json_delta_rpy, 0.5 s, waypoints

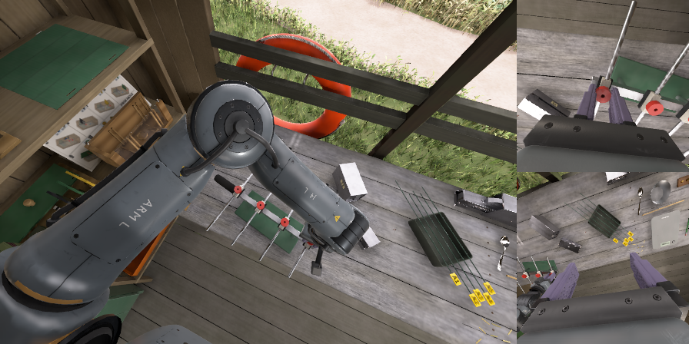R 538 -525 488, 1 1 -100, -10 -99 -1, 94. L 362 -96 123, 0 0 -100, 9 100 0, 26. Base. Camera 217 25 797, 40 18 -90, 40 -91 0

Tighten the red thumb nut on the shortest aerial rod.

{"right": {"position": {"x": 0.1, "y": 0.4, "z": -0.3}}, "left": {"position": {"x": 0.2, "y": -0.1, "z": 1.3}, "rotation": {"roll": 0.2, "pitch": -0.2, "yaw": 18.8}, "grip": 0.39}}
